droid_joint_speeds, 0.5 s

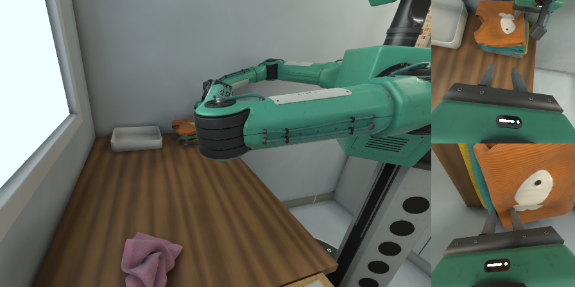R joints 89 35 -105 84 65 -75 -80, 728 -260 868, 32 -25 -91, 69 73 4, 31. L joints 78 27 -86 103 61 -54 29, 626 -50 938, 39 -51 -76, -80 -61 0, 39. Torso joints 611. Base. Camera 347 763 1227, 25 -88 -41, -95 -30 8

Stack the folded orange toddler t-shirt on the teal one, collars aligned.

[-0.02, -0.02, -0.01, -0.02, 0.00, -0.01, 0.01, 0.78, 0.00, 0.00, 0.00, 0.00, 0.00, 0.00, 0.00, 0.64, 0.000, 0.000, 0.000, 0.000]
